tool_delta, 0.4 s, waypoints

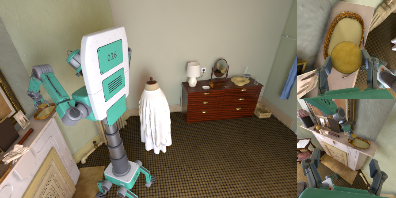R -710 533 1409, -71 46 -53, -47 25 84, 116. L -1026 736 1243, -24 88 41, 86 0 51, 75. Base. Camera 1236, -4 51 86, 100 8 0

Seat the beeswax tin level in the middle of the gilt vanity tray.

R500500500500500500500 L537493578498501505490 B500500500
